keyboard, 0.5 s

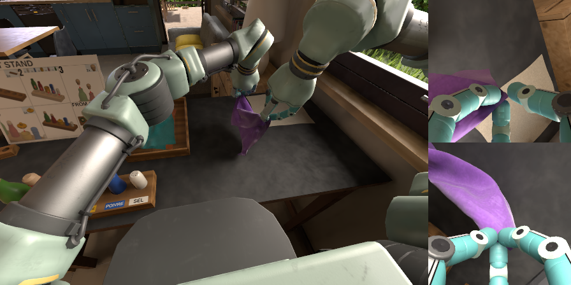R 149 268 337, -11 95 28, 17 30 -94, 2, tips 0 -11 146, 8 2 146, -8 3 146. L 103 322 548, 5 85 53, -22 -50 83, 7, tips 0 17 147, 8 -3 146, -8 -3 146. Base. Head -10 48. Camera 480, 0 75 66, 100 0 0

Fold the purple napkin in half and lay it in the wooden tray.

R> d11 r20 s1 j1 x2 L> d3 r6 s1 x7
